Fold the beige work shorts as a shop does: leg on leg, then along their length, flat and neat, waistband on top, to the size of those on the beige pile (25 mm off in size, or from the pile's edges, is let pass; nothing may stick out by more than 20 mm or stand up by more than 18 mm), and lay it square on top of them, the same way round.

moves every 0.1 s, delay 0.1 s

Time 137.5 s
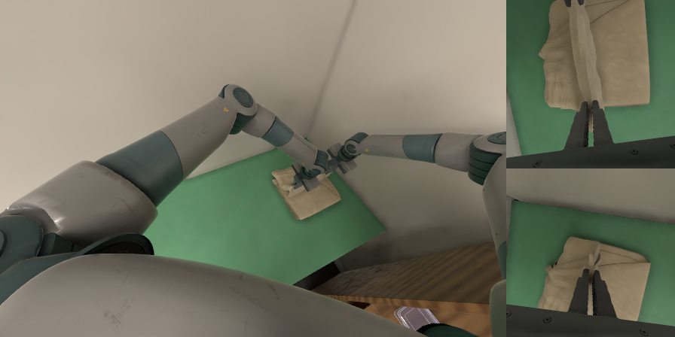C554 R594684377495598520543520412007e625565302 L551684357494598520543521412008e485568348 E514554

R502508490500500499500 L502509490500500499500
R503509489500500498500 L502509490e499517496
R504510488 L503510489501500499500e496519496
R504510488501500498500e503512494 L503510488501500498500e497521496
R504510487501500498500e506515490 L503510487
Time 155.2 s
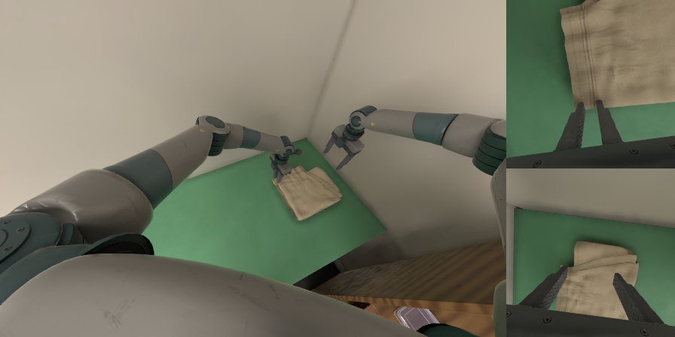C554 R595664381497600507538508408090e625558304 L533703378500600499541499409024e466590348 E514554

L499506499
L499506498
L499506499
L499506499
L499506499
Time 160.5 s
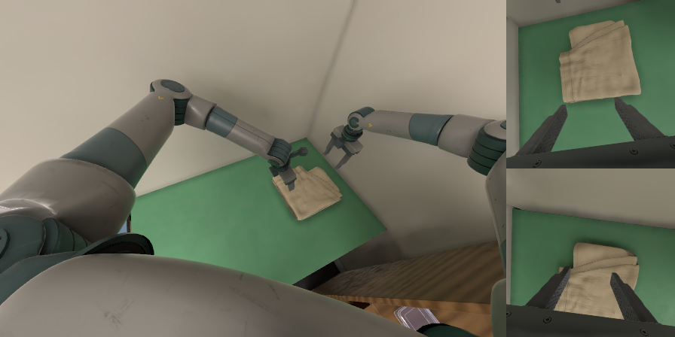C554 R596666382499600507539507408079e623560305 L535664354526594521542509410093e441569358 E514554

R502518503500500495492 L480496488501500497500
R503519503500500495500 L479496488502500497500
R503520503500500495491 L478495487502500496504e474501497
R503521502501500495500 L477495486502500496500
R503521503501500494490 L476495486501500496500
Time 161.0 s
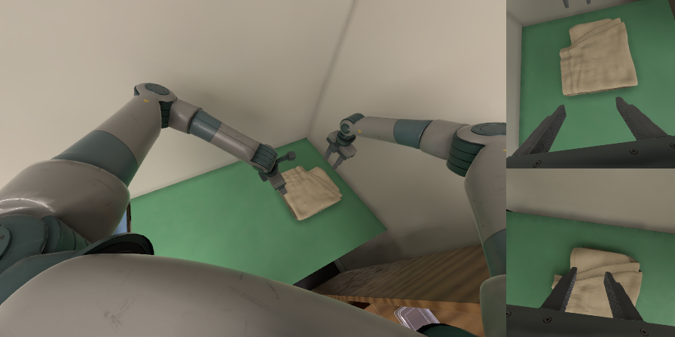C554 R597675383506600506539504408054e618565308 L526663349531592523542509410099e430571357 E514554

R503522502500500494500 L476495485501500496500
R503522502500500494495 L475495485501500496505
R503522502500500495500 L475495485502500496500
R503523501 L475495486502500496500
R502522501 L476495486502500497500e471502491
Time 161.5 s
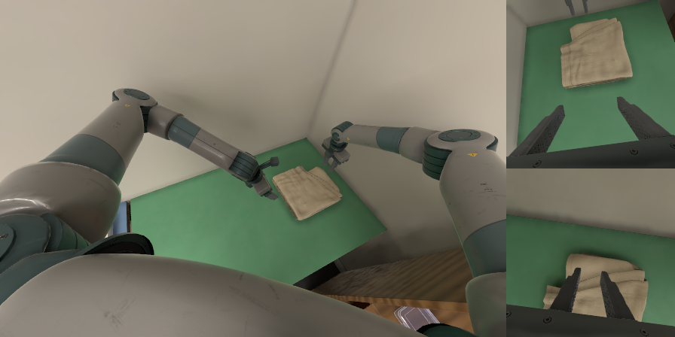C554 R599686385514599506539500408039e610573311 L515660343537589525542508410104e415573354 E514554

R502521500501500499497 L477496486501500497503e472501490
R501520500 L479496486501500497500e473501490
R502519500 L480496487501501496500e473503487
R502518500 L482496488502501497500e475503489
R501516500 L483496489502500497503e477501490
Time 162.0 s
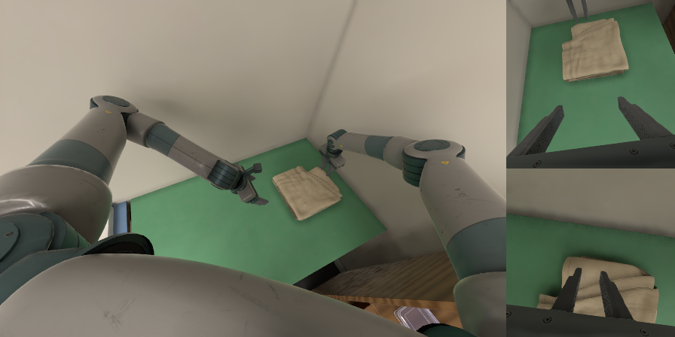C554 R600696386516599507539500408036e604581312 L505659338542587527543508410107e402575349 E514554

R501514499 L485497490e480503490
R501512498500500500497 L487497491501500498500e482501491
R500507499500500500497 L492498494
L496498497500500499500
hold
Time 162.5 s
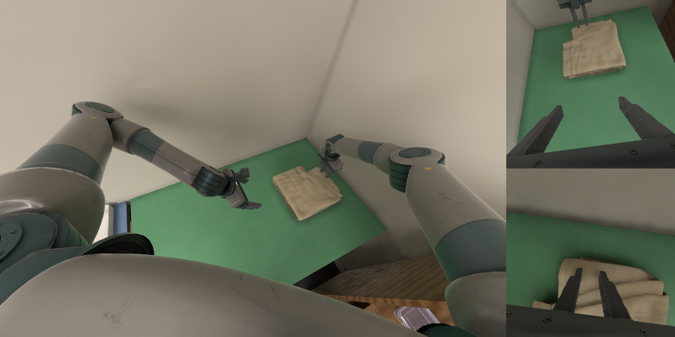C554 R601703386516599506539500408033e600587312 L498657334545584529543508410110e393576345 E514554

L501499499
hold
hold
hold
hold
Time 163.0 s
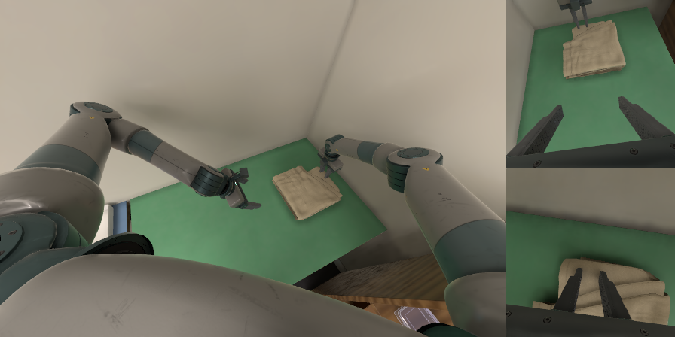C554 R601703386516599507539500408033e600587312 L498657334545584529543507410110e393576345 E514554

hold
R501498498 L501500499
R502498497
L501500499
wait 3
R499500499
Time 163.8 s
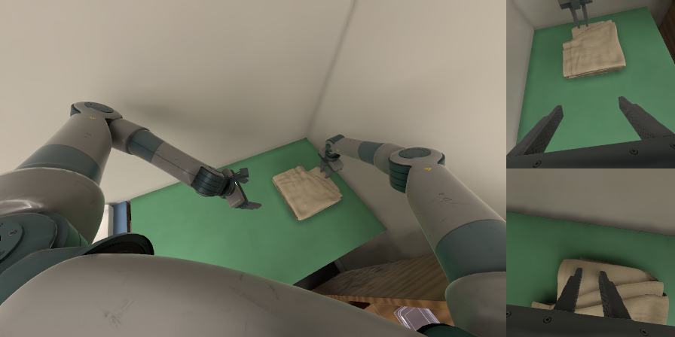C554 R601703386516599507539500408033e600587312 L499658334545584529543507410110e393576345 E514554

R500501499
R500502498
R501502498
hold
hold
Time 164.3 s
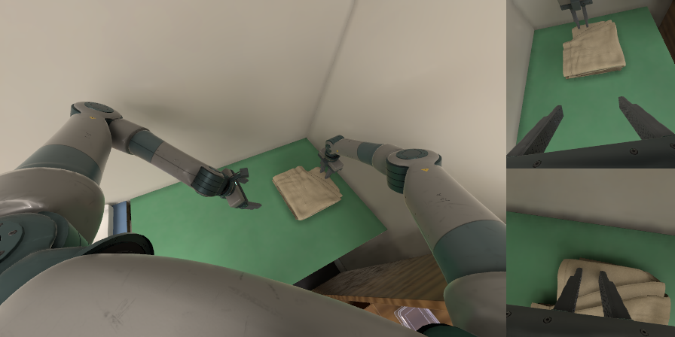C554 R601704386516599506539500408033e599588312 L499658334545584529543507410110e393576345 E514554

R500500499
R500501499
hold
R501500498
R501501498
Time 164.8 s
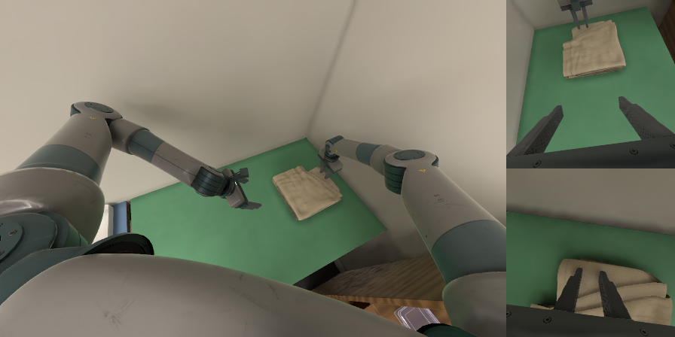C554 R601705386516599507539500408033e599589312 L499658334545584529543507410110e393576345 E514554

hold
R500501498
hold
R500501498
hold
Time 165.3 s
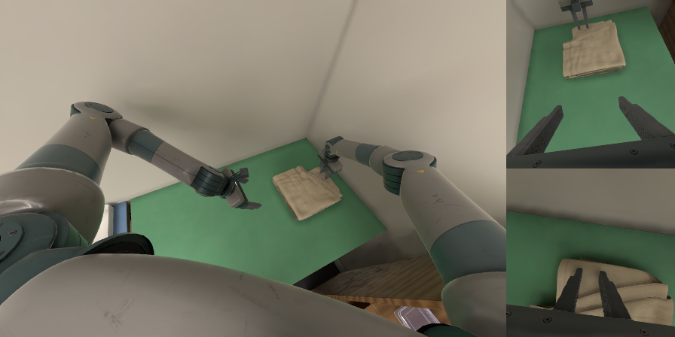C554 R601705386516599507539500408033e598590312 L499658334545584529543507410110e393576345 E514554

R500501498
hold
R501501498
hold
R500501498
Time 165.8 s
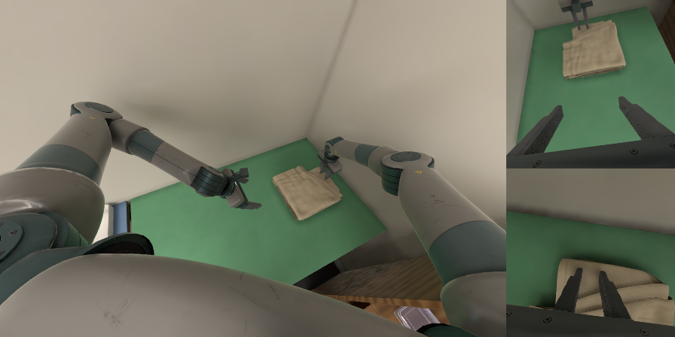C554 R602706386516599506539500408032e597590312 L499658334545584529543507410110e393576345 E514554

R500500499
hold
hold
R501500498
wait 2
R501490498
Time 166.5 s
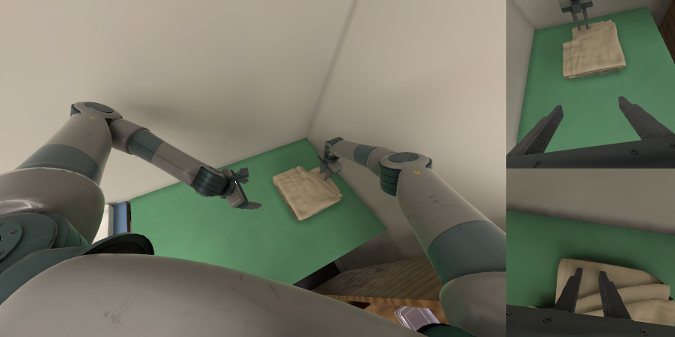C554 R602707386516599506539500408032e597591312 L499658334545584529543507410110e393576345 E514554

R501481498501500500497
R500474499
R496473499501500500497
R485472502
R475474505
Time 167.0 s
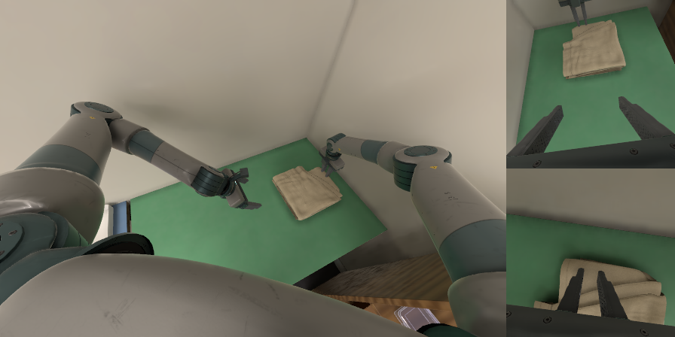C554 R601700386516598508539501408026e603584312 L498658334545584529543507410110e393576345 E514554

R466481507
R463488508499500500496
R462494507
R464497507
R466499506
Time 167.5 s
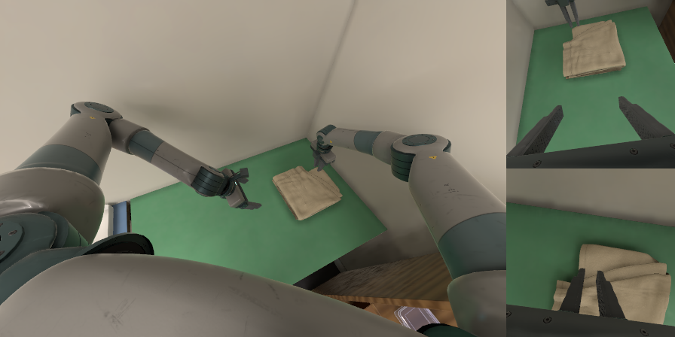C554 R587692390516598507539500408022e598579316 L499658334545584529543507410110e393576345 E514554

R468500505500500500497
R471501505
R475502504
R484501502
R493499499501500500500
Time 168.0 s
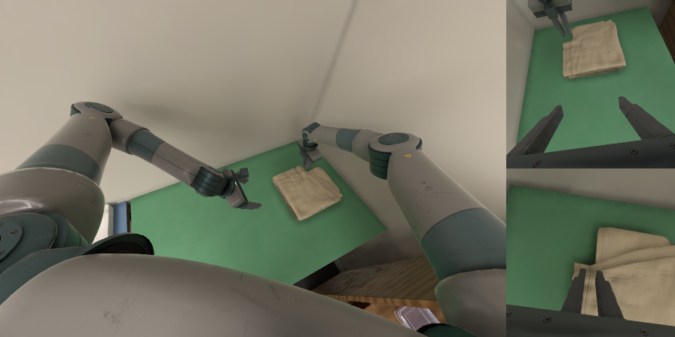C554 R573693394516598507539500408019e586582319 L499658334545584529543507410110e393576345 E514554

hold
hold
hold
R498502499
R494506500
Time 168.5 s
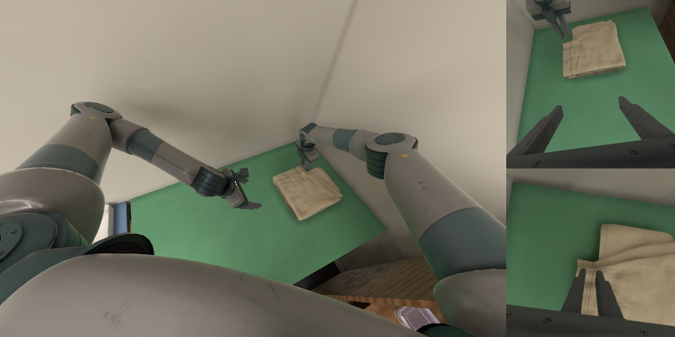C554 R571693394516598507539500408019e585582320 L499657334545584529543507410110e393576345 E514554

R492510500
R493511500500501500500
R495513499
R498513499
R500512499500500500500
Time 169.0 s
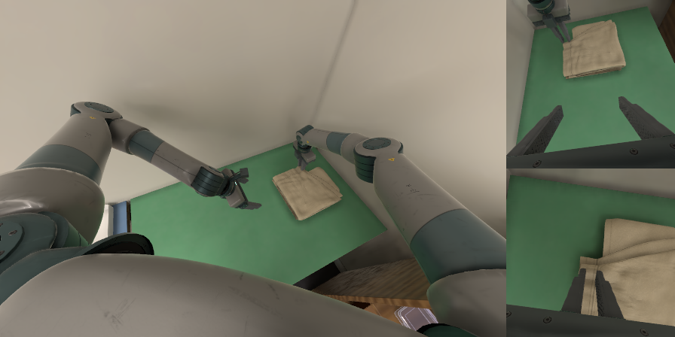C554 R568697394516598507539500408019e579587319 L499658334545584529543507410110e393576345 E514554

R501510498
R501506498
hold
hold
hold
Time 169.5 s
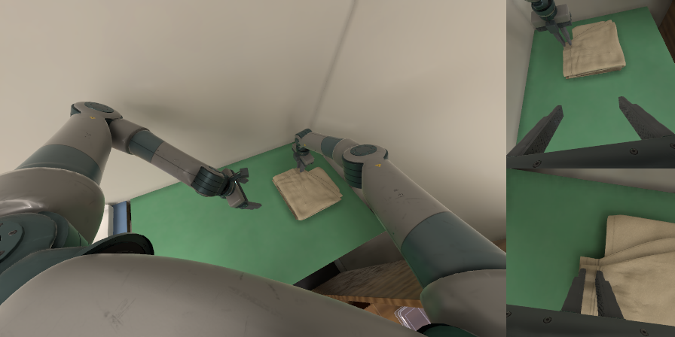C554 R568702395516599506539500408019e574591319 L499658334545584529543507410110e393576345 E514554

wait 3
R501497498
hold
hold
R501498497
hold
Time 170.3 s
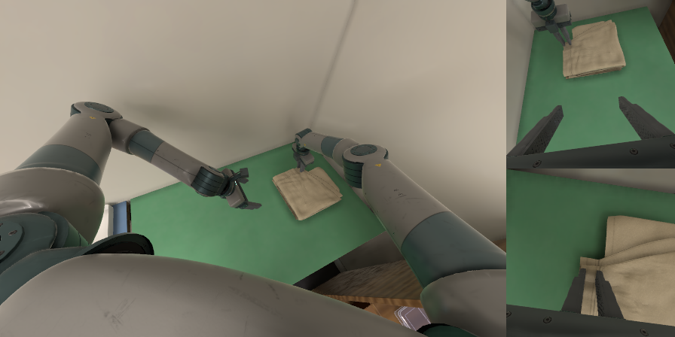C554 R568702395516598507539500408019e574591319 L499658334545584529543507410110e393576345 E514554

hold
R501499497
R501500498
R501501498
hold
R500500497
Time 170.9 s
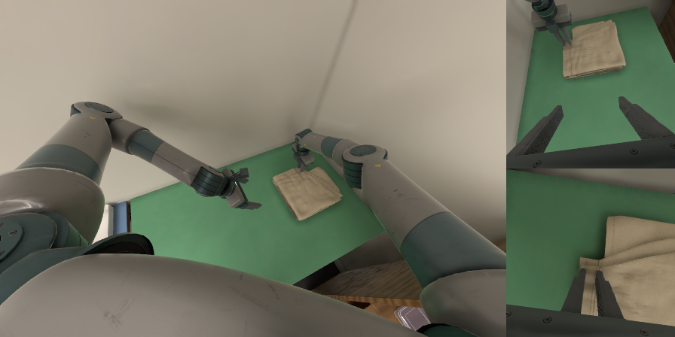C554 R569702395516598507538500408019e573592318 L499658334545584529543507410110e393576345 E514554

hold
R501500497
hold
R501500497
hold
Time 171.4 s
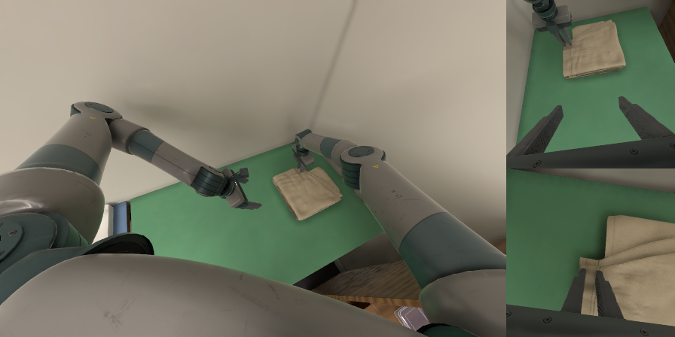C554 R569703395516598507538500408019e573592318 L499658334545584529543507410110e393576345 E514554

R500500497
hold
R500500498
R501500498
hold
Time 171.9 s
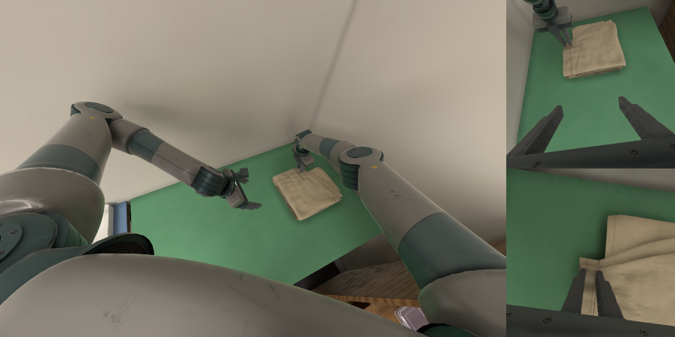C554 R569704395516598507539500408019e572593318 L499658334545584529543507410110e393576345 E514554

hold
hold
R501490497
R500482497500499500504
R500473497
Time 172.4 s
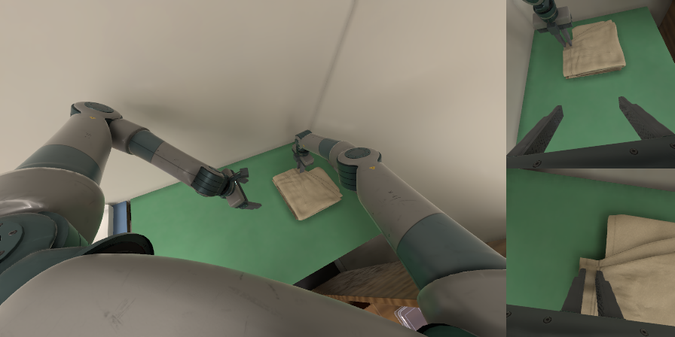C554 R569704395516598507539500408019e572593318 L499658334545584529543507410110e393576345 E514554

R499470496500500501520
R499467495500500502500
R499465493499500502518
R501463491499500503500
R501461490499500503519
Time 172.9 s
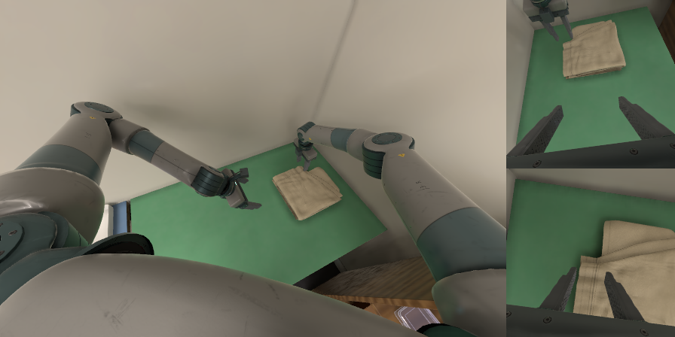C554 R568691394515599507539500408059e585581320 L499658334545584529543507410110e393576345 E514554

R503461487499500503500
R503462485498500503517
R505464483
R505465482498500502514
R506467481498500502500
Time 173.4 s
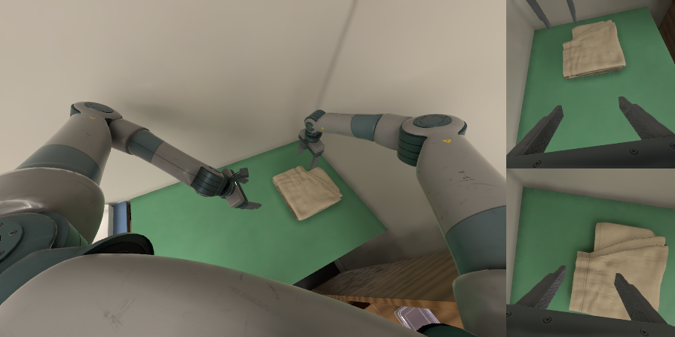C554 R569674389511599505539501408095e599567319 L499658334545584529543507410110e393576345 E514554

R505470482499500502511
R505475483499500502500
R505479485499500502500
R504486490
hold
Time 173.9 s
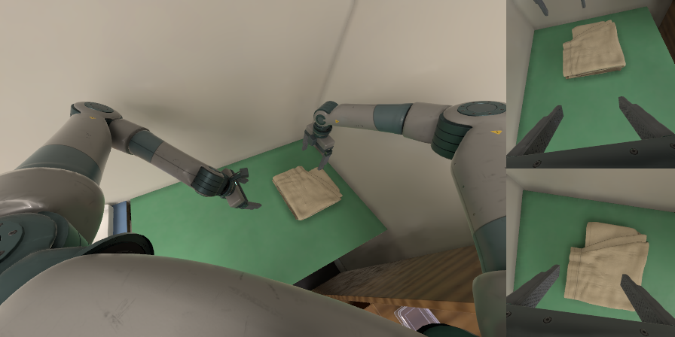C554 R571661382508600504539501408120e610557315 L499658334545584529543507410110e393576345 E514554

hold
hold
hold
hold
hold
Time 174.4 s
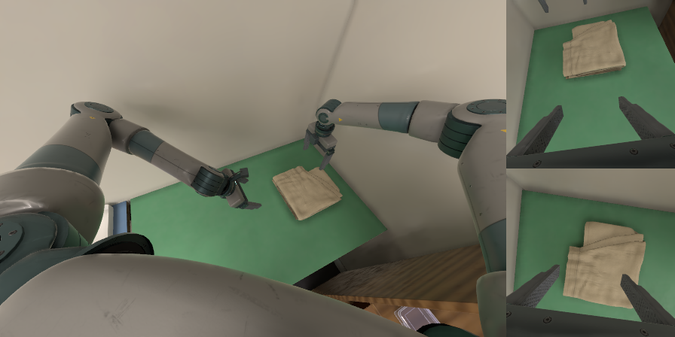C554 R571660381508600504539500408120e611556314 L499658334545584529543507410110e393576345 E514554

R499500499
hold
hold
hold
hold
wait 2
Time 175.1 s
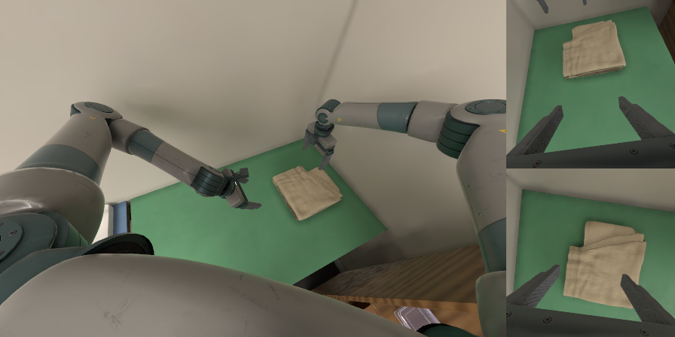C554 R571660381508600504539500408120e610556315 L499658334545584529543507410110e393576345 E514554

hold
hold
hold
hold
hold
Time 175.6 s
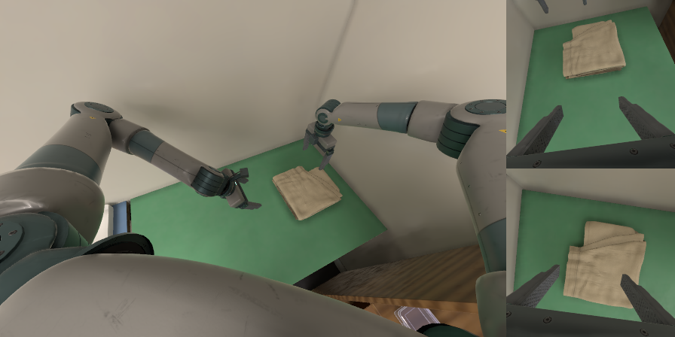C554 R571660381508600504539500408120e610556315 L499658334545584529543507410110e393576345 E514554

done
